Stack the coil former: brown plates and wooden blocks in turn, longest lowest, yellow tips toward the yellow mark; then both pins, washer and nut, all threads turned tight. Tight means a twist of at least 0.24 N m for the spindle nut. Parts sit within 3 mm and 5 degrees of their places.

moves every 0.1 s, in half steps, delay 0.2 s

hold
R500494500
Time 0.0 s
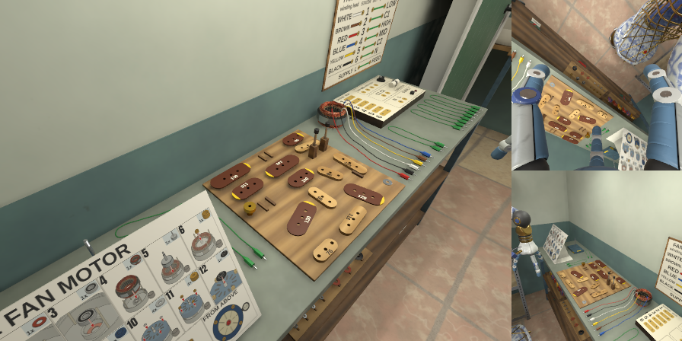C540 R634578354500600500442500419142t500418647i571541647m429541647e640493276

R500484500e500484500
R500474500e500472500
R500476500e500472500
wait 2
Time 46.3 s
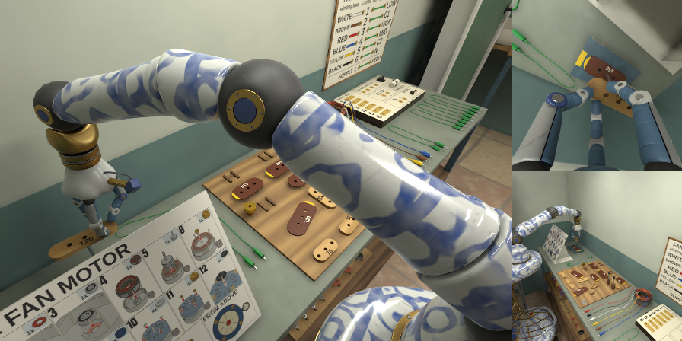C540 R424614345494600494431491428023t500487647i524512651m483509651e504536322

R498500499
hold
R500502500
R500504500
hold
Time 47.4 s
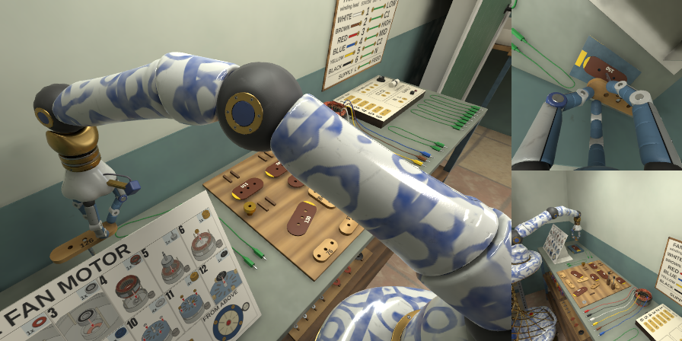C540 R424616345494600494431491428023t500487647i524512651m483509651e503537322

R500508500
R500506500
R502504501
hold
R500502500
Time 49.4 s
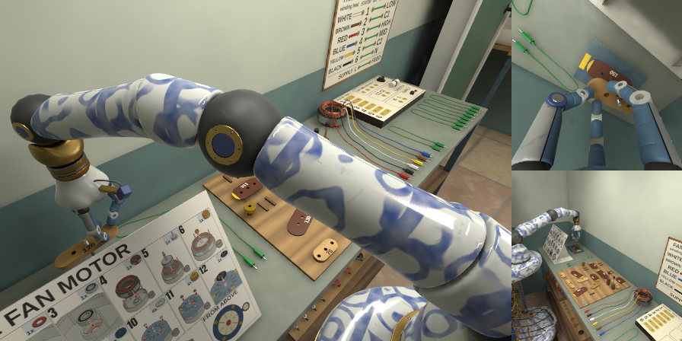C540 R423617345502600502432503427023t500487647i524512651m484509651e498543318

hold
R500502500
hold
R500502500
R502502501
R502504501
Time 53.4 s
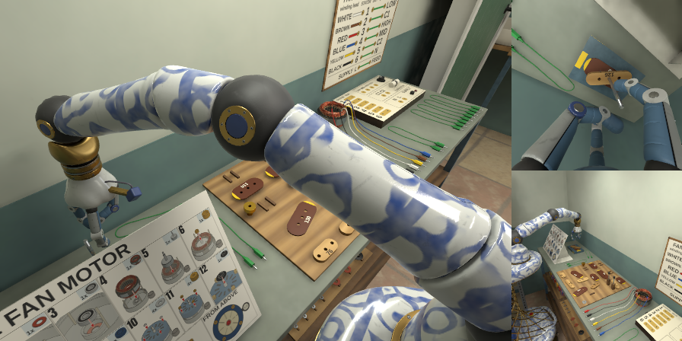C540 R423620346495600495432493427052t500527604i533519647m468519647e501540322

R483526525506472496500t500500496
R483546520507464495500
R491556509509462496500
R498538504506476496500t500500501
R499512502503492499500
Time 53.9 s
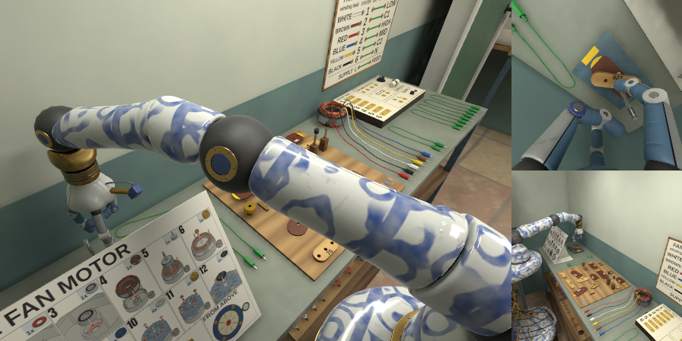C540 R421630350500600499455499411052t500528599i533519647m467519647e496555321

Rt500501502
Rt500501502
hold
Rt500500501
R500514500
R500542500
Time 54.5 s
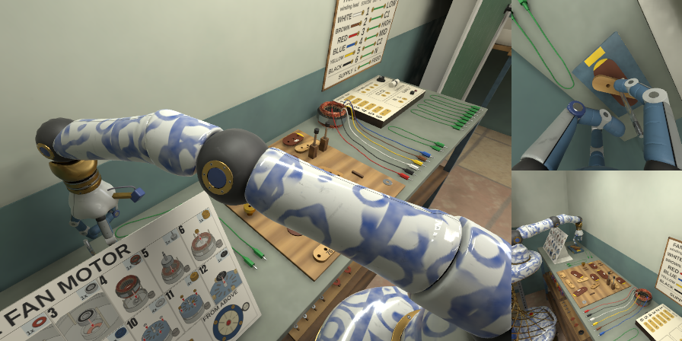C540 R420631350500600500456500410053t500529602i533519647m467519647e495556320

R500556500
R500550500
R500538500
R500528500
R501518498
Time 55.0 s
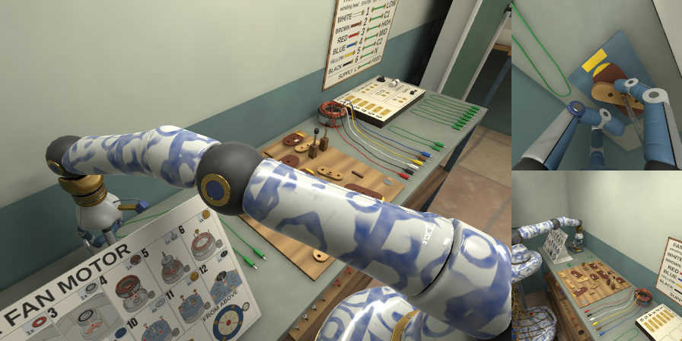C540 R420643350500600500456500410053t500528602i533519647m467519647e494564320

R505506498500504500500
R510498498500510500500
R513498496500514500500
R514498494500516500500
R515498492500518500500
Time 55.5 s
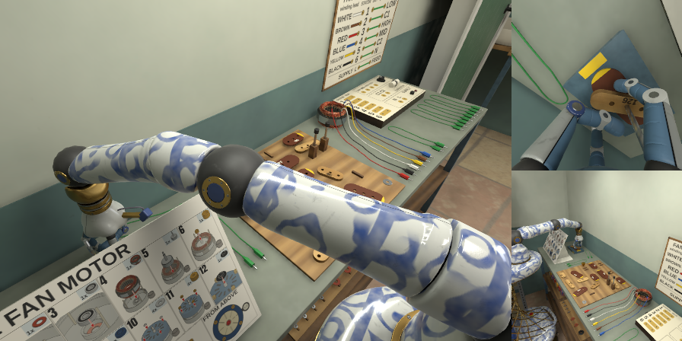C540 R422645349500600500452500412053t500528602i533519647m467519647e496560322

R515500492500518500500
R514500491500520500500
R512498490500520500500
R512498490500518500500
R508498493500516500500
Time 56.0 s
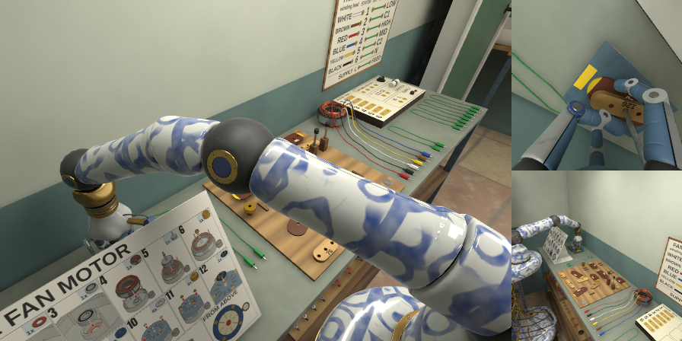C540 R426645347500600500437500422053t500528602i533519647m467519647e498552322

R507500495498514499500
R505500496
R502498496500504500500
hold
R500500500
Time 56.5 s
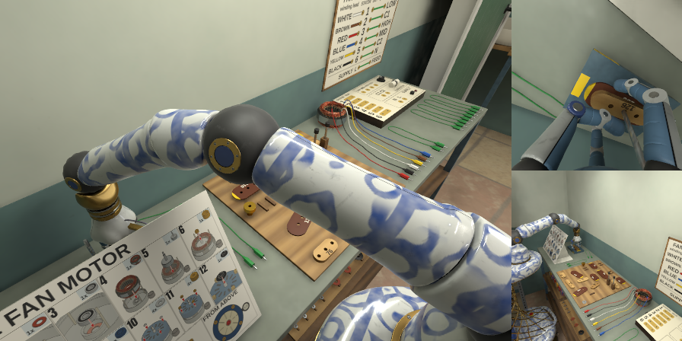C540 R428645346500600500428500430053t500528602i533519647m467519647e498549322

hold
R501500498
R502500496
R504500497
hold
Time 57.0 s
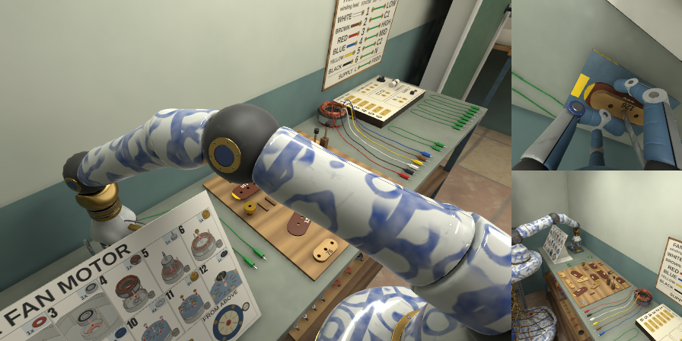C540 R428645345500600500428500431053t500528602i533519647m467519647e498548322

hold
hold
hold
Ri506504500m494503500
hold
hold
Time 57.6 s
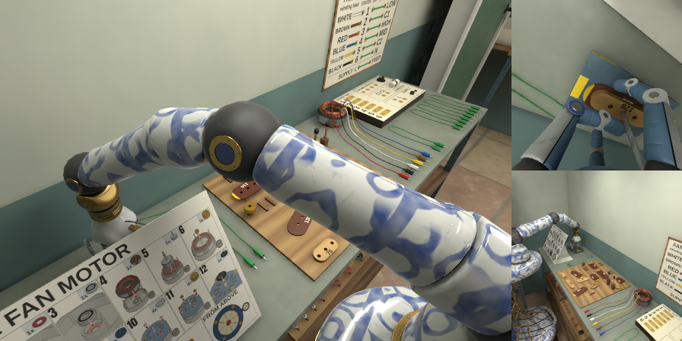C540 R428645345500600500428500431053t500528602i533519647m467519647e498548322

hold
hold
hold
hold
hold
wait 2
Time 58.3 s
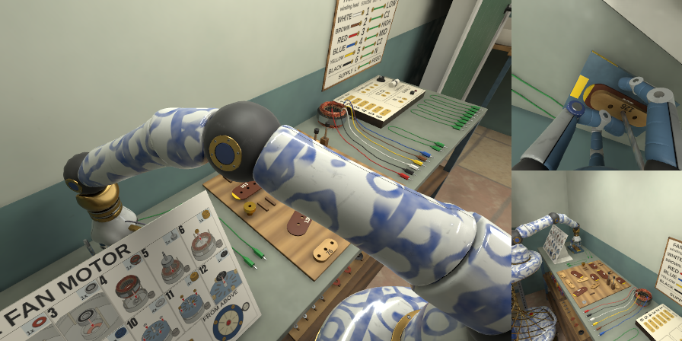C540 R428645345500600500428500431062t500528602i538522647m462522647e498548322

R500478500
R502454501
R512430508
R522416518
R540414536
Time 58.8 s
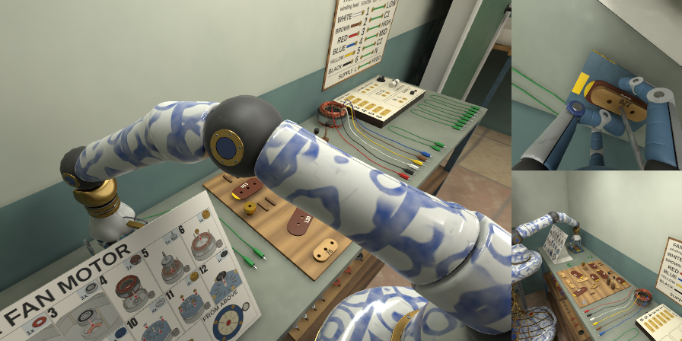C540 R428638345500600500428500431062t500528602i538522647m462522647e500542322

R558422552500506500500
R573440564496522503500
R578460567495542504500
R572476562495556504500
R563486553495564506500
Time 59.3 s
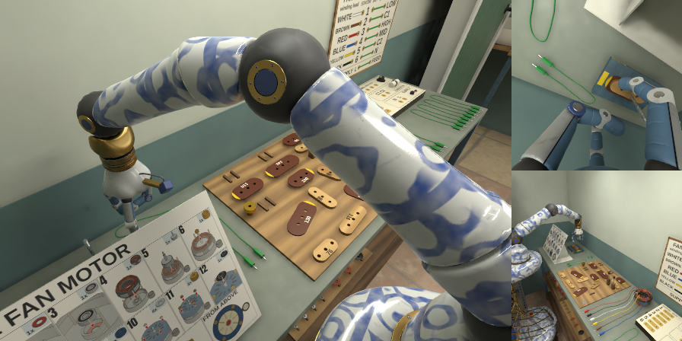C540 R443619358498600499420498440062t500528602i538522647m462522647e514525327

R556494549496566507500
R554498548496566507500
R553498545498566508500
R552500543500568509500
R552500543501568507500
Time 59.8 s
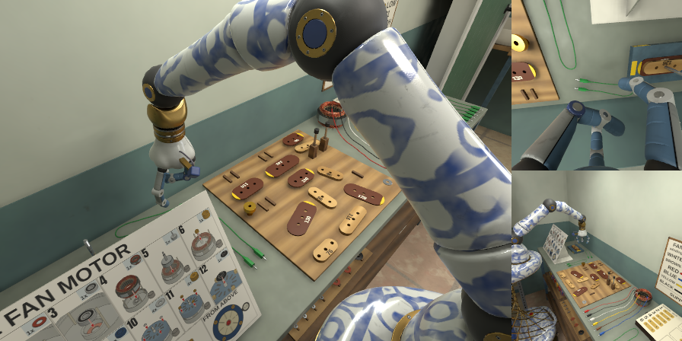C540 R460616374489599500401489503062t500528602i538522647m462522647e525517330

R551500544503566508500
R551500544505566507500
R552500543505566507500
R551500542505566507500
R550500543506566505500
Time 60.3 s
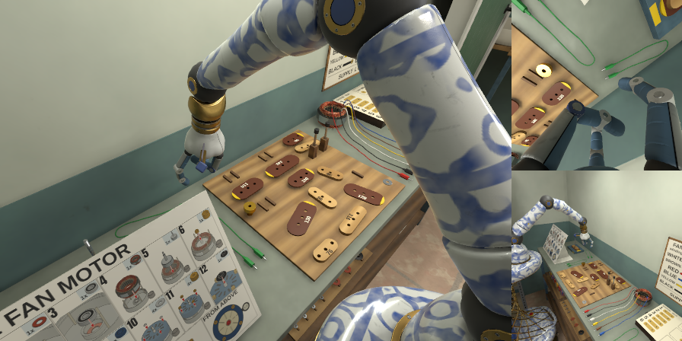C540 R474616386485598512423481561062t500528602i538522647m462522647e530511327

R550500543507566504500
R549500541507568504500
R550500543508568502500
R550500543509566500500
R548502543509566500500
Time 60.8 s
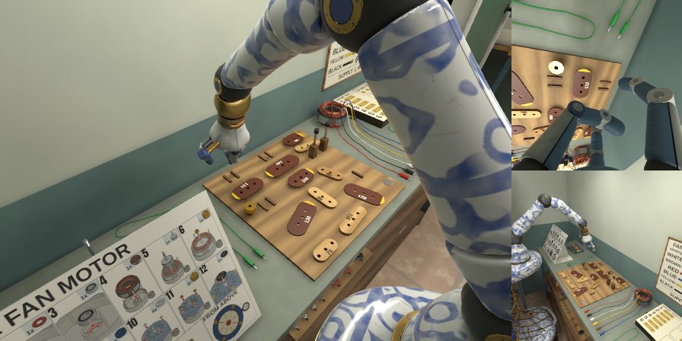C540 R488616399492596525475473593062t500528602i538522647m462522647e527511324

R548506543510568498500
R550508543510568498500
R549510545509566496500
R552518547507566495500
R557528552507564495500
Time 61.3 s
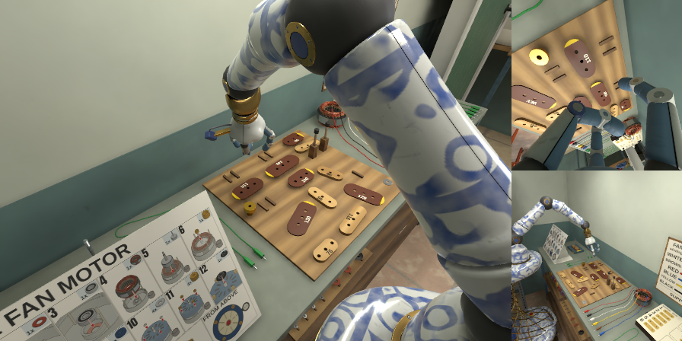C540 R501617410510594532529466590062t500528602i538522647m462522647e517519324

R563548557507554495500
R561566556505540496500
R546578542504520497500
R528580524503506499500
R513564509
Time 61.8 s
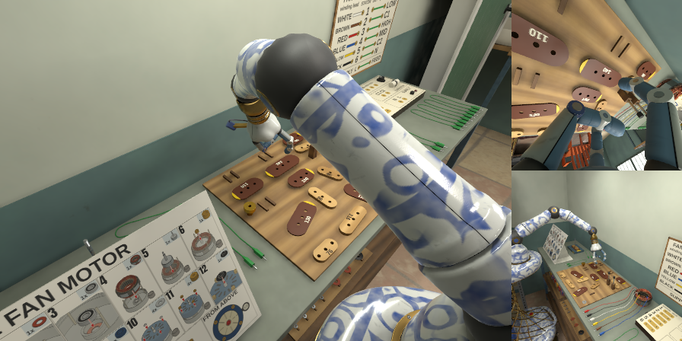C540 R518632425529592527566460563062t500528602i538522647m462522647e514539337

R504544502
R500522500
R501508498
hold
hold
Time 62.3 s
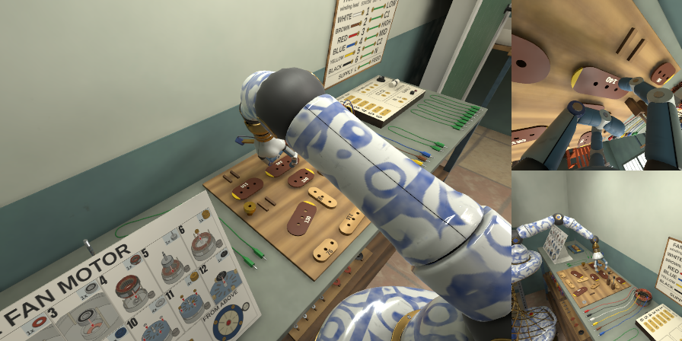C540 R519642426530591528566459563062t500528602i538522647m462522647e514545339

hold
hold
R497514505
R496528512
R498532513
R499528506
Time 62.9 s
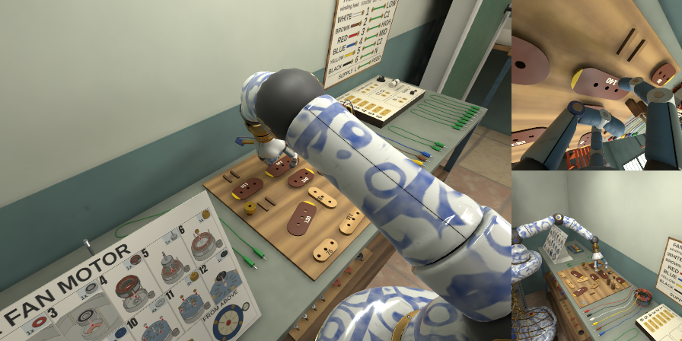C540 R519644427530591528566459563062t500528602i538522647m462522647e514548341

R499524502
R500518500
R500510500
hold
hold
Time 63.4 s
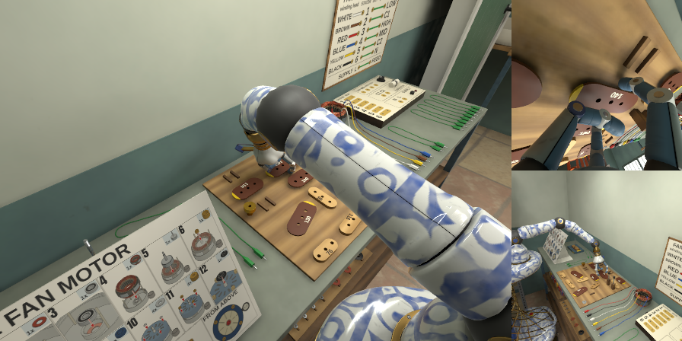C540 R519651428530591528566459563062t500528602i538522647m462522647e514553342

R500498500500502500500i491494500m509495500
Ri490494500m511494500
Ri490494500m511494500
Ri489494499m511494499
Ri488494499m512493498
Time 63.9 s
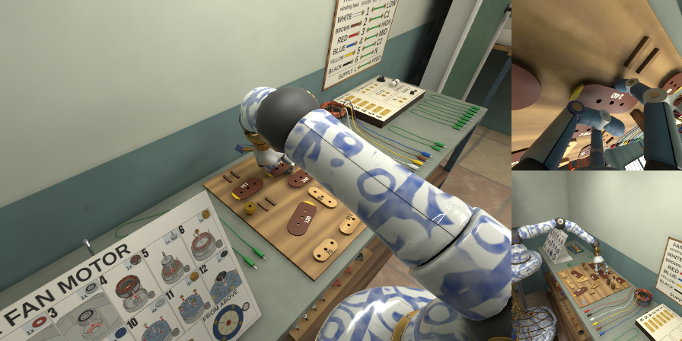C540 R519651428530591528567459562054t500528602i533518647m467519648e514553342

Ri488495499m512494498
hold
Rm512497498
hold
hold
hold
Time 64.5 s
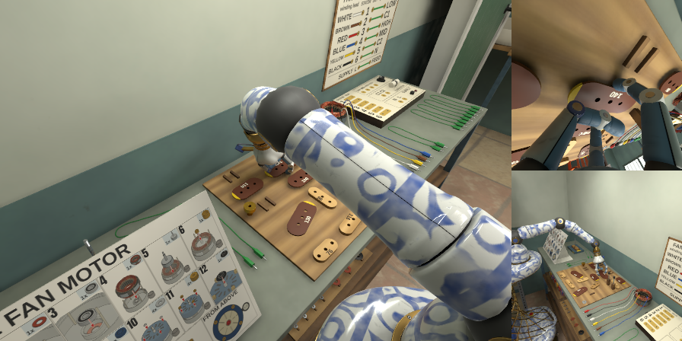C540 R519650428530591528567459562052t500528602i532517649m467517648e514553342

Re515492510
Re528484519
Re530484520
Re530488520
Re529490517
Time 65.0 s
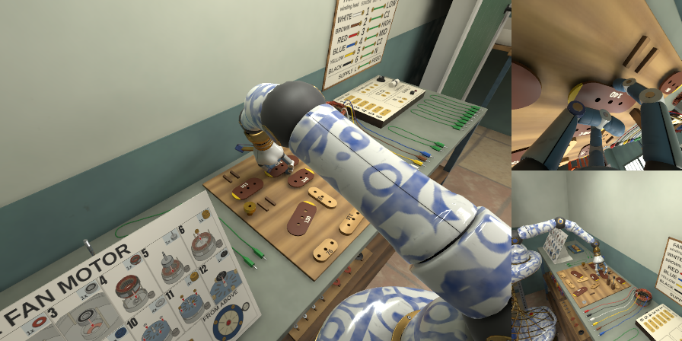C540 R519651428530591528567459562052t500528602i532517649m467517648e518550345

hold
hold
hold
R500502500
hold
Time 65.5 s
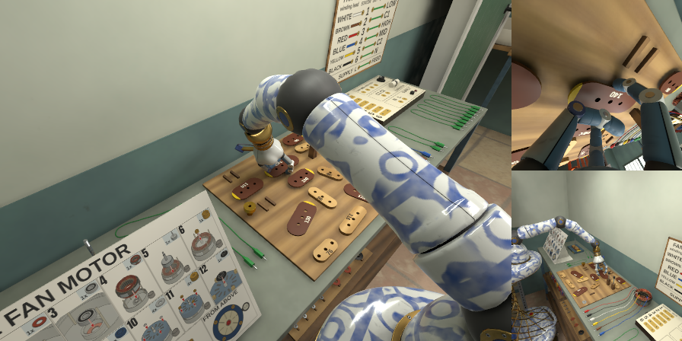C540 R519651428530591528567459562052t500528602i532517649m467517648e521548347

R500500500
R501496498
R501488498
R500474500
R500450500
R498428499500498500500
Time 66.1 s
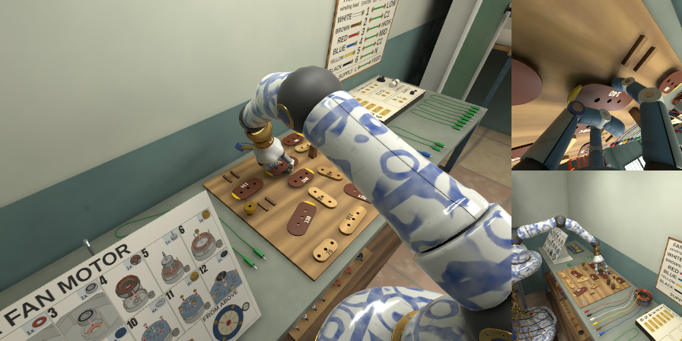C540 R519646428530591528567459563051t500528602i533515649m467516648e522546346

R494410495500494500500
R486396488500488500500
R476394476500474500500
R465400467500458500500
R457416460501446498500
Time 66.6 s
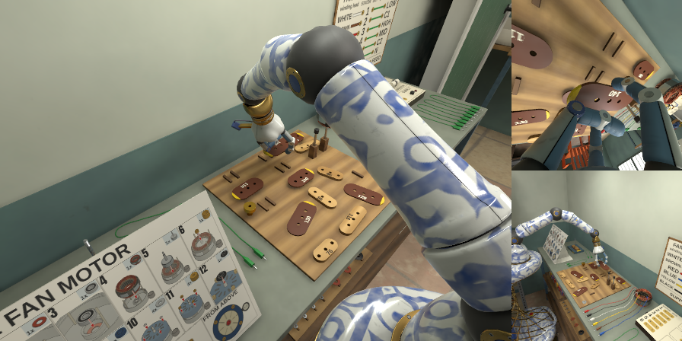C540 R516623426526591531559460570051t500528602i533515649m467516648e524528339

R451432455501438498500
R447450450501436498500
R446462448502434501500
R442474446502434501500
R441482445502434501500
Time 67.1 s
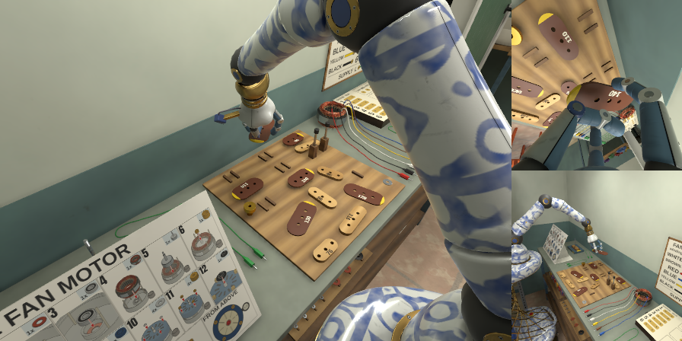C540 R500606412502591542506458590051t500528602i533515649m467516648e532508325

R439490444500434500500
R440494447500436500500
R440496447501436503500
R440498447501434503500
R440498447501434503500
